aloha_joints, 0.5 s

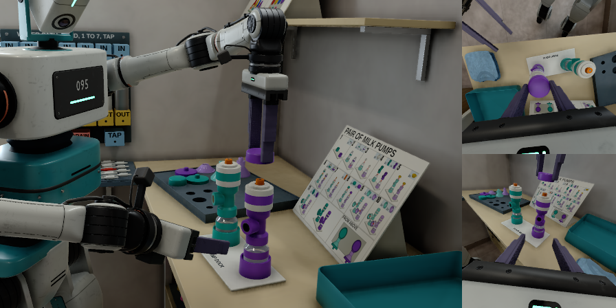R joints 57 72 -75 107 -39 35 -77, 476 -156 149, 31 86 -41, 94 -34 0, 73. L joints 106 4 -87 56 101 -103 -93, 540 27 281, 0 1 -100, -56 83 1, 57. Torso joints 380. Base. Camera 714 -959 529, -23 94 -25, 97 24 3
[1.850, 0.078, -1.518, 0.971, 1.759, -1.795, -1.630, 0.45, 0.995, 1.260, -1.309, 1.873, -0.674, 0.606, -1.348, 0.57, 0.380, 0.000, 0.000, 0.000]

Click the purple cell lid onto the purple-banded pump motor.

[1.803, 0.083, -1.529, 0.997, 1.726, -1.749, -1.621, 0.37, 0.994, 1.260, -1.308, 1.872, -0.673, 0.607, -1.350, 0.57, 0.380, 0.000, 0.000, 0.000]
